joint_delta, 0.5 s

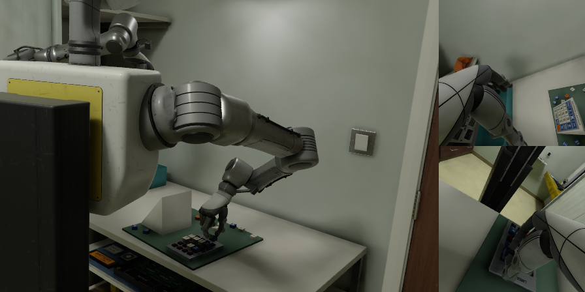R joints 65 41 -92 68 -58 75 56, 528 -148 55, -1 0 -100, -87 49 0, 5, tips 17 36 122, 19 66 124, 7 48 70, -11 46 62. L joints 79 60 -46 129 71 -102 79, 591 159 493, 0 0 -100, -100 0 0, 104, tips 9 10 133, 25 -112 135, 6 -113 135, -11 -113 131. Torso joints 835. Base. Camera -667 -537 621, 93 30 -20, 32 -94 7

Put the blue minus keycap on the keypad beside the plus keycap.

R500498500499499499499495t500505499i500495498m500500500r500499500
